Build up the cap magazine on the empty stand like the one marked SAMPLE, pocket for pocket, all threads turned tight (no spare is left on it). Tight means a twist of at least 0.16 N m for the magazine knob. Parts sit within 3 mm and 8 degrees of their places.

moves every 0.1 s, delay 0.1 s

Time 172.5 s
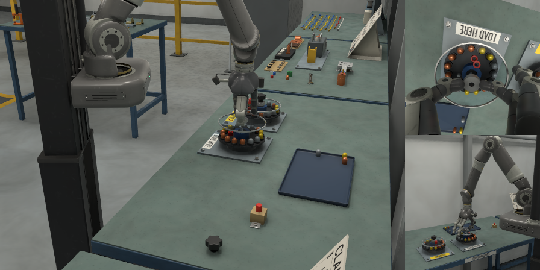C524 R535640599500600504520496598028t500472658i530595676m500523660r470595676e484485597

hold
R500501500500498499500
R500502500499496499500
R499501500499497500500
R500501500499498500500
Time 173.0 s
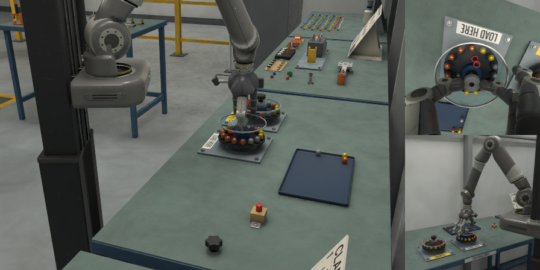C524 R535640599501600503517497599028t500472658i530595676m500523660r470595676e485485597

R500503500
R500504500
R500506500
R500508500
R500508500
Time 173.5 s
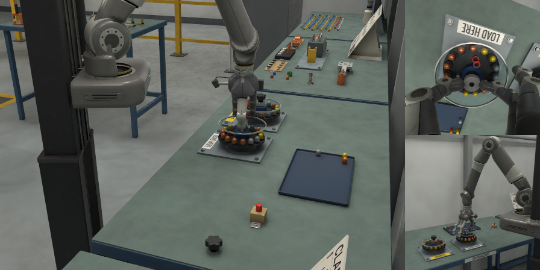C524 R535642599501600502515498599028t500472658i530595676m500523660r470595676e486487597

R500508499
R500507499
R500504500
R500502500
hold
